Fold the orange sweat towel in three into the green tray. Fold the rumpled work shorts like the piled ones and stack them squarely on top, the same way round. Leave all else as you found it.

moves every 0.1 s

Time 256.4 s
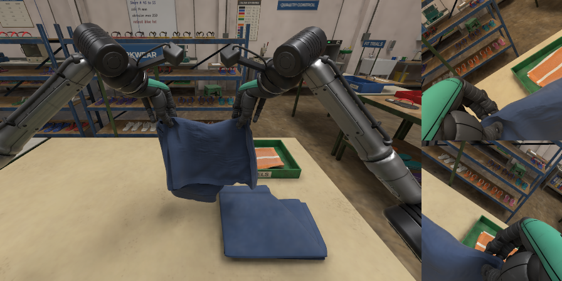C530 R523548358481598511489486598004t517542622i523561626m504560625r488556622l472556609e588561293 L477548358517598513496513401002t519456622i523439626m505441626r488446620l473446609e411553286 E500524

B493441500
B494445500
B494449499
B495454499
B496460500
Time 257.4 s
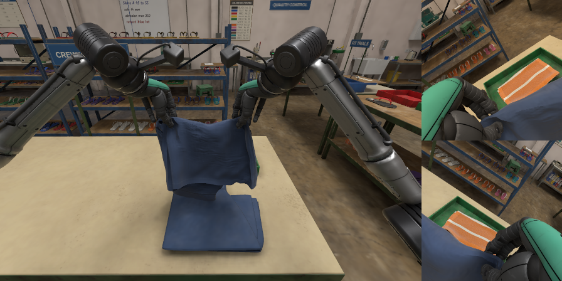C530 R523548358481598511489486598004t517542622i523561626m504560625r488556622l472556609e588561293 L477548358517598513496513401002t519456622i523439626m505441626r488446620l473446609e411553286 E500524

hold
hold
hold
hold
hold
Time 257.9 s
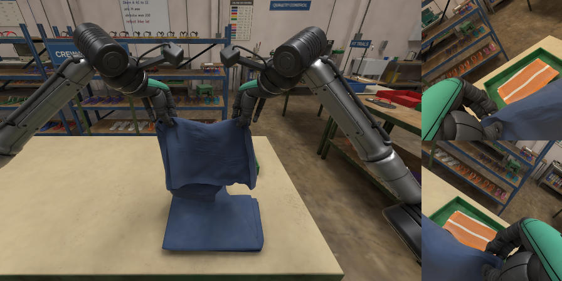C530 R523548358482598511489486598004t517542622i523561626m504560625r488556622l472556609e588561293 L477548358517598513496513401002t519456622i523439626m505441626r488446620l473446609e411553286 E500524

hold
E500510
E500535
E500564
E500583
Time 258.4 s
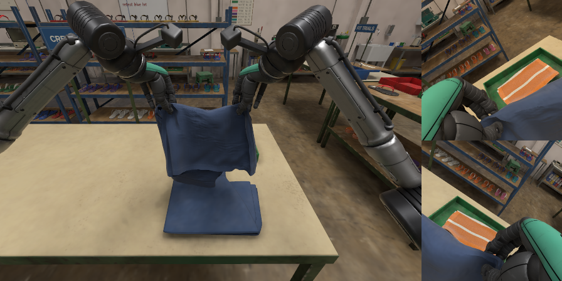C535 R523546359481598511489486598004t517542622i523561626m504560625r488556622l472556609e588559293 L477546358517598513496513401002t519456622i523439626m505441626r488446620l473446609e411551286 E500530

E500578
E500554
hold
hold
hold
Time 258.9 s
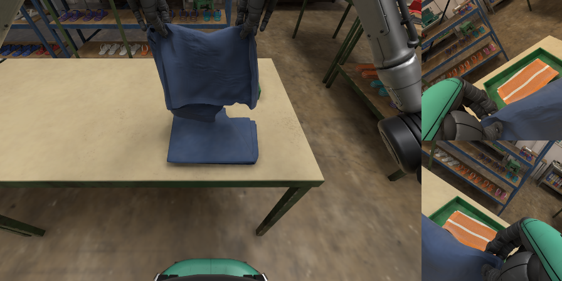C551 R523540362481598511489486598004t517542622i523561626m504560625r488556622l472556609e588553296 L477540361517598513496513401002t519456622i523439626m505441626r488446620l473446609e411545289 E500546

hold
hold
hold
hold
hold
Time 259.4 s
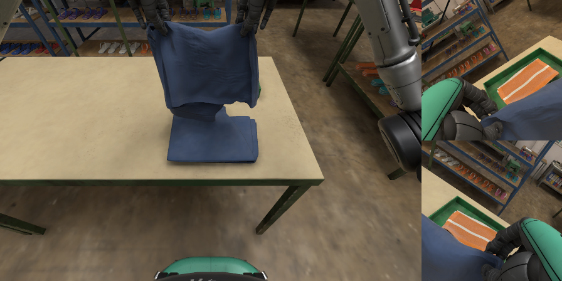C551 R523540362481598511489486598004t517542622i523561626m504560625r488556622l472556609e588553296 L477540361517598513496513401002t519456622i523439626m505441626r488446620l473446609e411545289 E500546

hold
hold
hold
hold
hold
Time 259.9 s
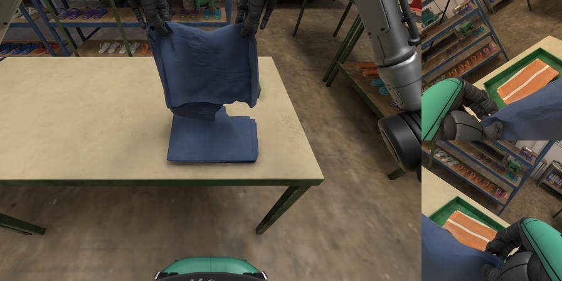C551 R523540362481598511489486598004t517542622i523561626m504560625r488556622l472556609e588553296 L477540361517598513496513401002t519456622i523439626m505441626r488446620l473446609e411545289 E500546

hold
hold
hold
hold
hold
hold
